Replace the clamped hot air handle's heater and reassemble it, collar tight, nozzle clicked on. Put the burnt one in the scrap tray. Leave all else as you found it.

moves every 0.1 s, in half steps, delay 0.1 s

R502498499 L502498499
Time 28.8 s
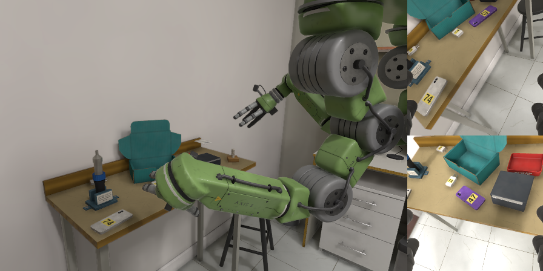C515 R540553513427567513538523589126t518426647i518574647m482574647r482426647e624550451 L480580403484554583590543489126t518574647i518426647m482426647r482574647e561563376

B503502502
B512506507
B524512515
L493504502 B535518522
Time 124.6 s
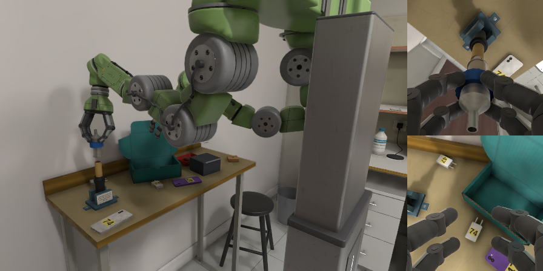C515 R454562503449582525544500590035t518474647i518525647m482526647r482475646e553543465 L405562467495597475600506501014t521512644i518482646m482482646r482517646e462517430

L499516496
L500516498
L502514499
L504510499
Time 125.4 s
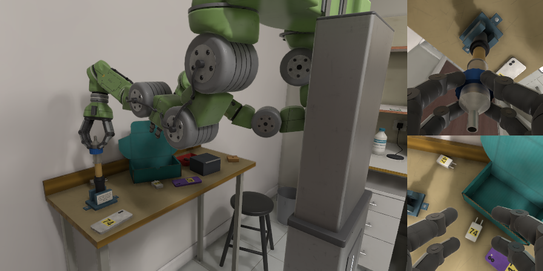C515 R454562503449582525544500590035t518474647i518525647m482526647r482475646e553543465 L404567467495597475600506501014t521512644i518482646m482482646r482517646e462521429

L502504499
hold
hold
hold
L504510499
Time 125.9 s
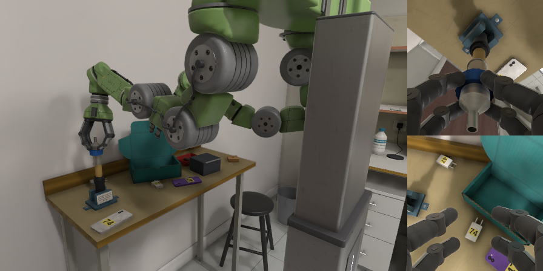C515 R454562503449582525544500590035t518474647i518525647m482526647r482475646e553543465 L404568467495597475600506501014t521512644i518482646m482482646r482517646e462522429

L504524499
L502534499
L502532499
L502532499
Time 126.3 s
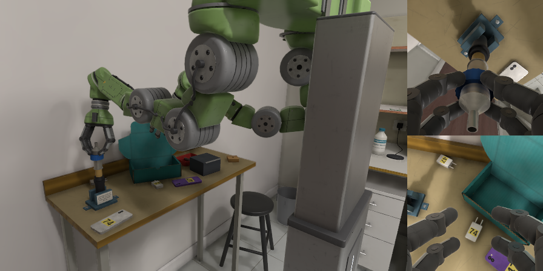C515 R454562503449582525544500590035t518474647i518525647m482526647r482475646e553543465 L405575467495597475600506501014t521512644i518482646m482482646r482517646e462527429

L502530499
L502522499
L502514499
hold
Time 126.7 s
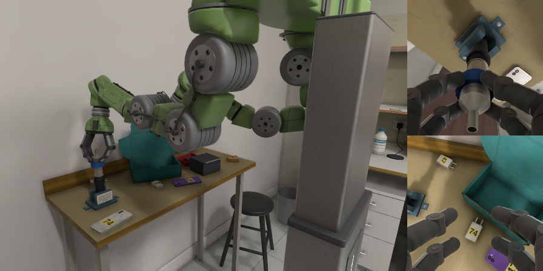C515 R454562503449582525544500590035t518474647i518525647m482526647r482475646e553543465 L404580467495597475600506501014t521512644i518482646m482482646r482517646e463530429

L502500499
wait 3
Lt498474485i500544472m500542472r500459473
L502500499t498479489i500537479m500534479r500466480
L502502499t498485493i500529486m500526486r500474487
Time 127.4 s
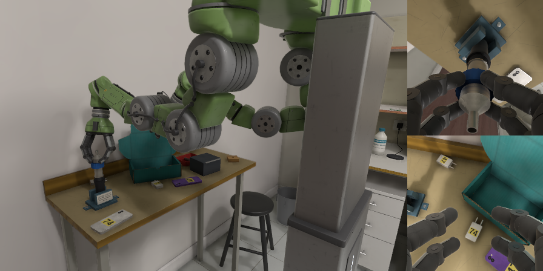C515 R454562503449582525544500590035t518474647i518525647m482526647r482475646e553543465 L404581467495597475600506501014t521512644i518482646m482482646r482517646e463530429

L502504499t497491496i500521491m500518491r500482492
L502506499t498493498i500517494m500514494r500486495
L502508499t498495499i500514495m500511495r500489496
L504508499t498495498i500511496m500508496r500491496
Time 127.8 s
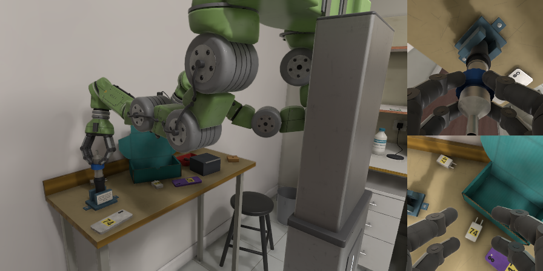C515 R454562503449582525544500590035t518474647i518525647m482526647r482475646e553543465 L404582467495597475600506501017t520515645i518482646m482482646r482518646e463531429

L504508499t498496499i500510497m500507497r500492497
L502506499i500508497m500506497r500493497
Lt499497499i500507498m500505498r500494498
hold
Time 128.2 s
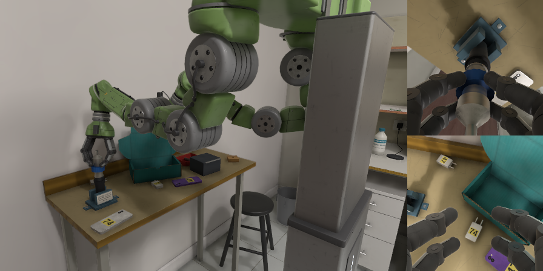C515 R454562503449582525544500590035t518474647i518525647m482526647r482475646e553543465 L405584467495597475600506501018t519516646i518483646m482481646r482519646e463532429

Li500506498m500505498r500495498
Lt499497499m500504498
L502508499
L502518499i500505499m500504499
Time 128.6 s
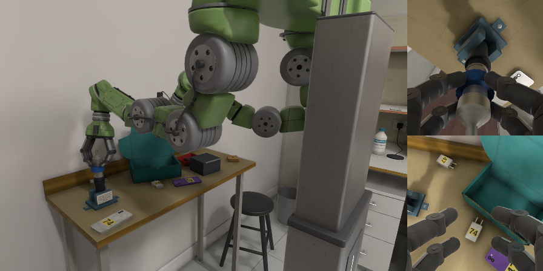C515 R454562503449582525544500590035t518474647i518525647m482526647r482475646e553543465 L405584467495597475600506501018t519517646i518483646m482481646r482519646e463532429

L502524499
L502522500
L502516499
L504510499
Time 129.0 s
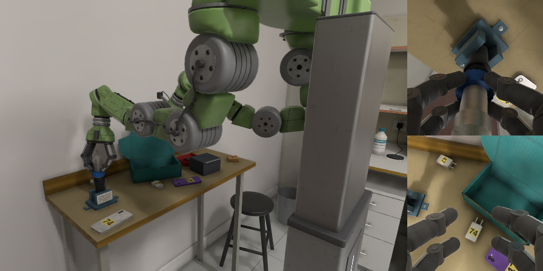C515 R454562503449582525544500590035t518474647i518525647m482526647r482475646e553543465 L404589467495597475600506501018t519516646i518482646m482481646r482519646e463535429

L504504499
hold
hold
Lt500498499i500506498r500496499
Li500504499m500504499r500497500
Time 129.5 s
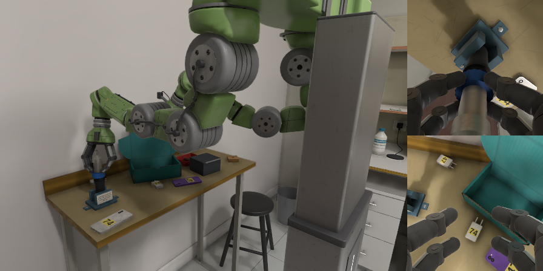C515 R454562503449582525544500590035t518474647i518525647m482526647r482475646e553543465 L405590467494597475600506501018t519516646i518482646m482481646r482519646e463536429

Lt500499500i500502500m500501500r500499500
L502500499500498500500t500501500i500499500m500499500r500501500
Li500499500m500498500
L502500499500496502500t500502500i500498500m500498500r500503500
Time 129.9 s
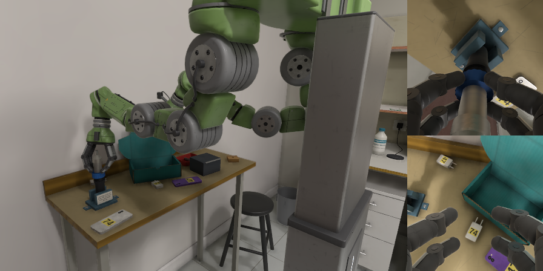C515 R454562503449582525544500590035t518474647i518525647m482526647r482475646e553543465 L405590467495597475600506501020t519517646i518481647m482480647r482519646e463536429

L500498498t500503500i500497500m500497500r500503500
L501496496501496502500t500507500i500493500m500494500r500506500
L501496496505484503500t499512501i500491500m500492500r500509501
L503498497509468506500t499509501r500507501
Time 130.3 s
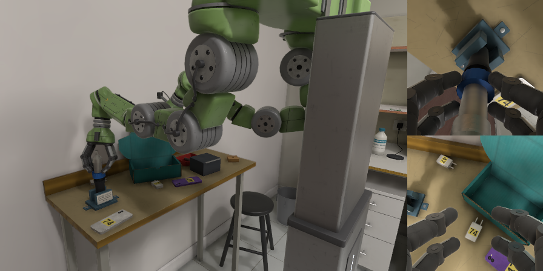C515 R454562503449582525544500590035t518474647i518525647m482526647r482475646e553543465 L405590467494597475600507505031t519523646i518476647m482475647r482524646e463536428

L503502497510452509500
L501502496512440511500t500501500
L501502496514436510500
L503502497514436510500
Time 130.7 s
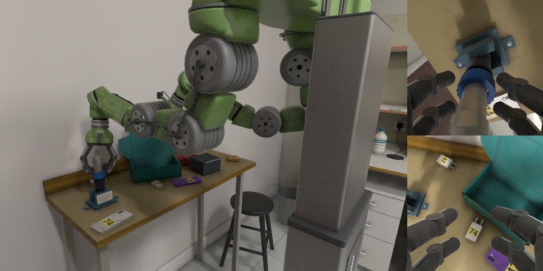C515 R454562503449582525544500590035t518474647i518525647m482526647r482475646e553543465 L404590466496598481590512541043t518530647i518471647m482470647r482529647e464535426

L503502497515434508500
L501502496513434505500
L501502496513434505500
L503502497513434505500e501504486
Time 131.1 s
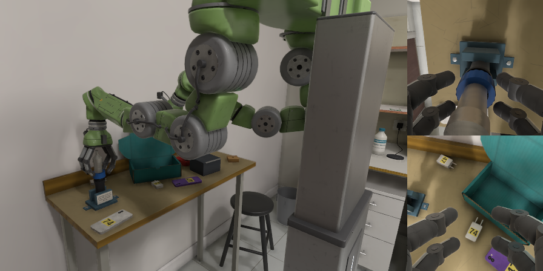C515 R454562503449582525544500590035t518474647i518525647m482526647r482475646e553543465 L404591466498599490560509579043t518530646i518471647m482470647r482529647e464534423

L503502497512434503500
L501500496512438501500
L501500496511448499500
L502500499507460498500
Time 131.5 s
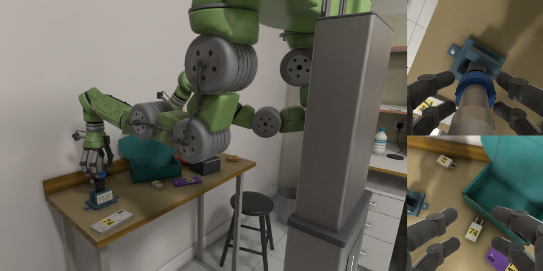C515 R454562503449582525544500590035t518474647i518525647m482526647r482475646e553543465 L404592466499600499514501599043t518530646i518471647m482470647r482529647e465534418

L502500499504478499500
hold
hold
hold
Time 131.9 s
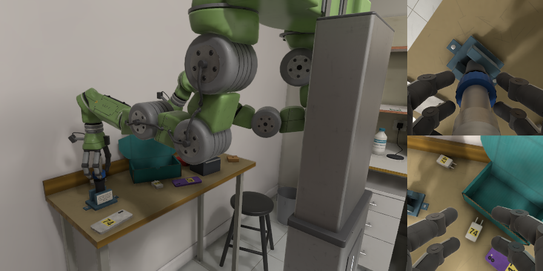C515 R454562503449582525544500590035t518474647i518525647m482526647r482475646e553543465 L404592466500600501504499600043t518530646i518471647m482470647r482529647e465533418

L502498500t500495500i500505500m500505500r500495500
L504500501500502500500
L504500501500504500500t500495500i500505500m500505500r500495500
Lt500495500i500505500m500505500r500495500
L502500500500502502500t500495500i500505500m500505500r500495500
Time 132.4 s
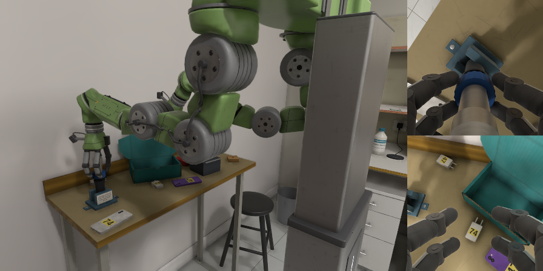C515 R454562503449582525544500590035t518474647i518525647m482526647r482475646e553543465 L405592466500600500506500600032t518524646i518476647m482475647r482524647e465534418

L502500499500504502500t500495500i500505500m500505500r500495500
Lt500495500i500502500m500501500r500495500
L502500499500506500500t500494498i500511497m500510497r500489497
L502500499500526500500t500481491i500529486m500528487r500471486
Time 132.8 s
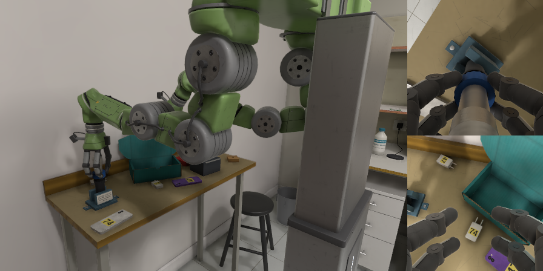C515 R454562503449582525544500590035t518474647i518525647m482526647r482475646e553543465 L405592466499600500508500600026t518520647i518478647m482478647r482520647e466534418

L502500499500550500500t500471484i500543474m500542475r500458474
Re498498501 L502498499500576500500t500468481i500545470m500545471r500456470e495518503
L502496499500598500500t499469482r500456470
L502496500500608500500i500545470m500544471r500455470
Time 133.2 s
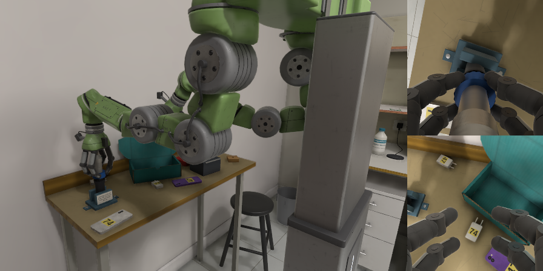C515 R454562503449582525544500590035t518474647i518525647m482526647r482475646e553543465 L405593466500600500557500582019t520516645i518482645m482482645r482517645e465537418

L502496500500608500500
L502496500500608502500
Re498500501 L502496500500608500500e495522503
L502496500500608500500
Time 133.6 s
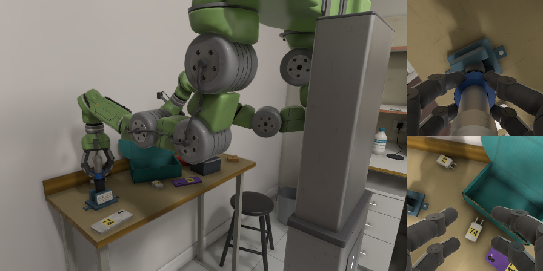C515 R454562503449582525544500590035t518474647i518525647m482526647r482475646e553543465 L405593466500600500596501527019t520516645i518482645m482482645r482517645e465539418

L502496500500610500500
L502496500500608500500
L502496500500608500500
L502496500500608500500
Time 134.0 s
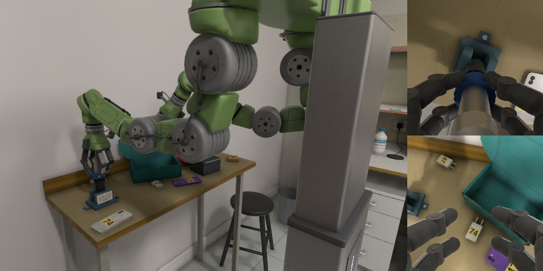C515 R454562503449582525544500590035t518474647i518525647m482526647r482475646e553543465 L405593466500600500587500451018t520516645i518482645m482482645r482517645e465543419

L502498500500610500500
L502498500500608500500
Re498500500 L502498500500608500500e495520505
L502498500500608500500
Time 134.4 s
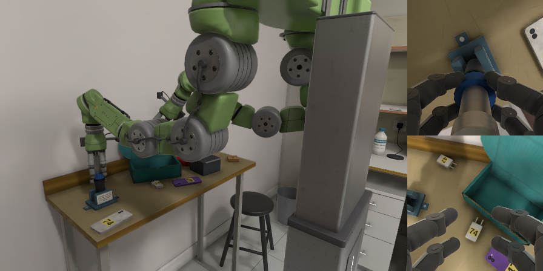C515 R454562502449582525544500590035t518474647i518525647m482526647r482475646e553543465 L405593466500600500527500404018t520516645i518482645m482482645r482517645e464546419

L502498500500608500500
L504498501500608502500i501545470m501544471r501455469
L504498501500608502500
L502498500500608500500
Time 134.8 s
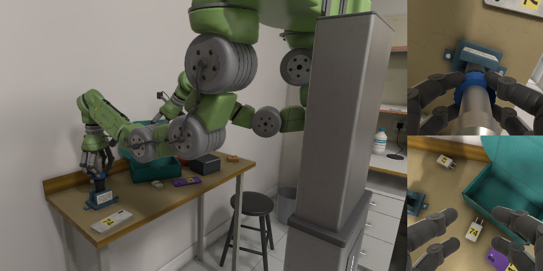C515 R454562503449582525544500590035t518474647i518525647m482526647r482475646e553543465 L404593466499600500450500413018t520516645i518482645m482482645r482517645e463550420

L502498499500608500500t497470482i501545470m501544471r501455469
L504498499500608502500i501545470m501544470r501455469
L504498499500608502500i501545470m501544470r501455469
Re498500501 L502498500500610502500i501545470m502544471r501455470e494516507
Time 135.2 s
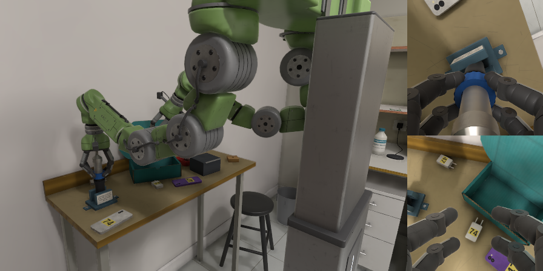C515 R454562503449582525544500590035t518474647i518525647m482526647r482475646e553543465 L404593466500600500401500484019t519516645i518482645m482482645r482517645e463552420

L502498499500610502500i502545470m502544470r502455469
L504498499500608502500i502545470m502544470r502456469
L502498499500608502500i502545470m502544470r502456469
L502498499500608502500i502545470m502544471r502456470
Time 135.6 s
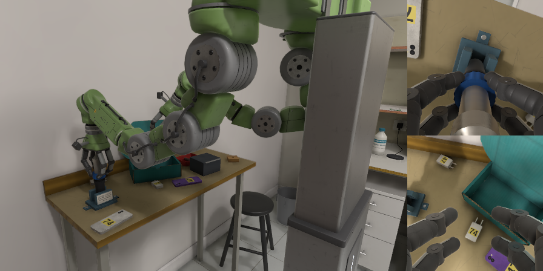C515 R454562503449582525544500590035t518474647i518525647m482526647r482475646e553543465 L405593466500600500419500559019t519516645i518482645m482482645r482517645e462555421

L502498499500606502500i502545470m502544470r502456469
L502498499500590500500i502545470m502544471r502456470
L502498499500570500500i502545470m502544470r502456469
L502498499501540502500i502545470m502544470r502456469
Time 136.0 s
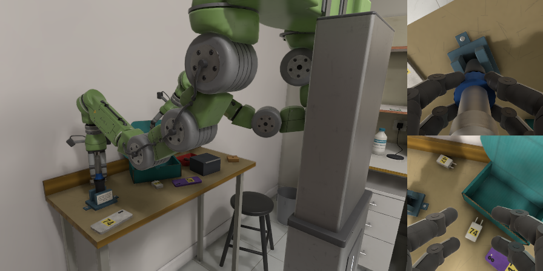C515 R454562503449582525544500590035t518474647i518525647m482526647r482475646e553543465 L405593466501600500467500595019t519516645i518482645m482482645r482517645e462556421

Li502545470m502544470r502456469
L502498499500502500500t498470483i502545470m502544471r502456470
L502498499500500500500i502545470m502544471r502456470
Li502545470m502544470r502455469
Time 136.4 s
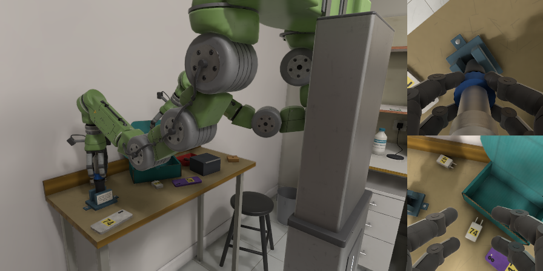C515 R454562503449582525544500590035t518474647i518525647m482526647r482475646e553543465 L405593466500600500479500598019t519516645i518482645m482482645r482517645e462556421

Lt499476488i502536480m502536480r502464479
Lt499492497i501514495m501513495r501486495
L502496499500498500500t500501500i500500501m500500501r500500501
L502496499500496500500t500501500i500499500m500499500r500501500
L502496499t500501500i500499500m500499500r500501500
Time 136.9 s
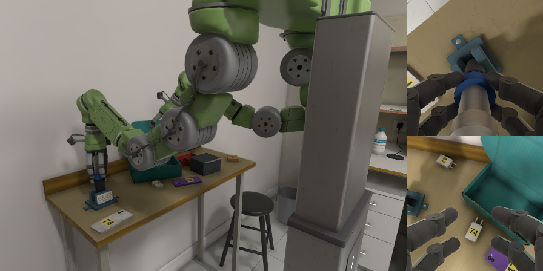C515 R454562503449582525544500590035t518474647i518525647m482526647r482475646e553543465 L405593466500600500478500597023t520519646i518480646m482480646r482520647e462556421

L502496499500498500500t500501499i500499499m500499499r500501499
L502496499500494500500t499505500i500495500m500495500r500506500
L502496499502474500500t499509501i500492500m500492500r500509500
L502496499501450502500t499508501i500491500m500491500r500510500
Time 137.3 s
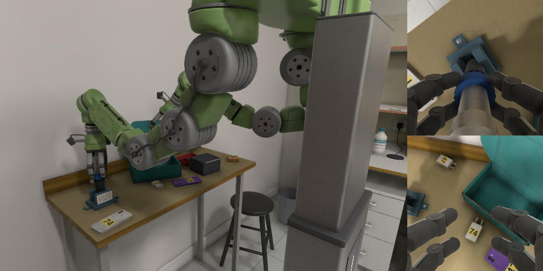C515 R454562503449582525544500590035t518474647i518525647m482526647r482475646e553543465 L405593466500600500473500596030t519523645i518477646m482477646r482523646e462556421

L502498499500422500500t499504501i500496500m500496500r500504500
L504498501500402500500
L502498499500392500500
L502498499500392500500
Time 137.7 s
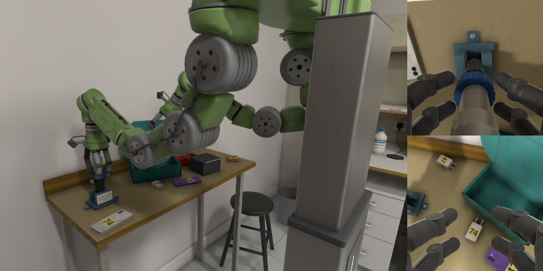C515 R454562503449582525544500590035t518474647i518525647m482526647r482475646e553543465 L405592466500600500423500564042t518529647i518471646m482471646r482529646e462555421

L502498499500390500500
L502498500500390500500
L502498499500392500500
L502498499502392500500
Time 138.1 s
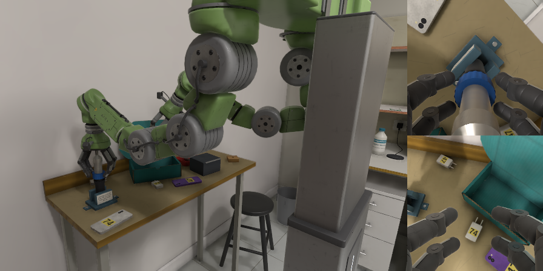C515 R454562503449582525544500590035t518474647i518525647m482526647r482475646e553543465 L404592466500600500402500480042t518528647i518471646m482471646r482529646e463551420

L502498499502390500500
L502498500500390500500
L502498499500392498500
L502498499500392500500
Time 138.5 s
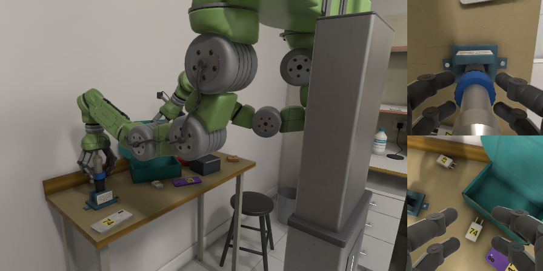C515 R454562503449582525544500590035t518474647i518525647m482526647r482475646e553543465 L405593466500600500438500422042t518528647i518471646m482471646r482529646e464549420

L502498499500392500500
L502498500500390500500
L502498500502390500500
L502498499502392500500
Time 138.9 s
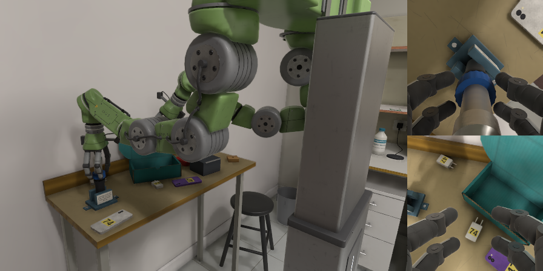C515 R454562503449582525544500590035t518474647i518525647m482526647r482475646e553543465 L404592466500600500513500401042t518528647i518471646m482471646r482529646e464544419

L502498499500392500500e500488500
L502498499500392500500
L502498499500390500500
L502498499502390500500
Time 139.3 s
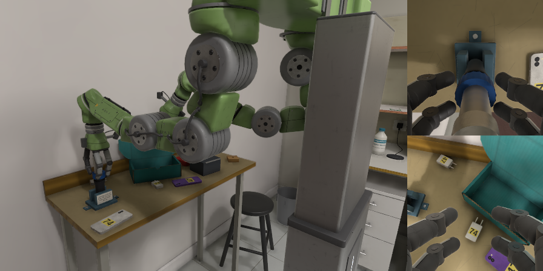C515 R454562503449582525544500590035t518474647i518525647m482526647r482475646e553543465 L404592466500600500585500448042t518528647i518471646m482471646r482529646e465540419

L502498499502390500500
L502498499500392500500
L502498500500392500500e498486501
L502498500500392500500
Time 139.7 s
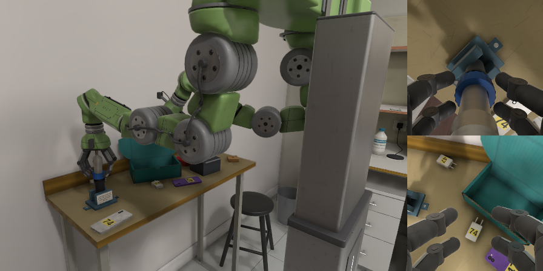C515 R454562503449582525544500590035t518474647i518525647m482526647r482475646e553543465 L405592466500600500599500515042t518528647i518471646m482471646r482529646e465537418

L502498499500390500500e500492500
L502496499500390500500
L502500499502392500500
L502498500502394500500e500488500
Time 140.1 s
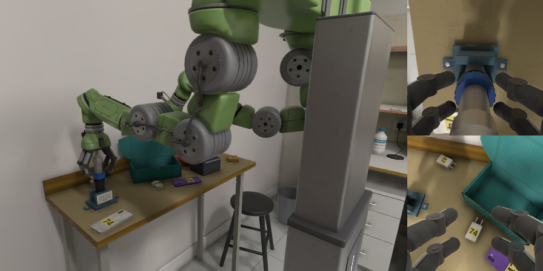C515 R454562503449582525544500590035t518474647i518525647m482526647r482475646e553543465 L405592466500600500558500581042t518528647i518471646m482471646r482529646e465535418

L504498499500408500500
L502496499500430500500
L502498499500460500500
hold
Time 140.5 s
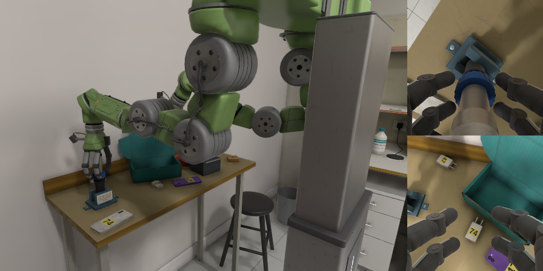C515 R454562503449582525544500590035t518474647i518525647m482526647r482475646e553543465 L405592466500600500502500600042t518528647i518471646m482471646r482529646e466532418

hold
hold
L502500499t500495500i500504500m500504500r500496500
L502500499500502500500
L502500500500504500500t500495500i500504501m500504501r500496501
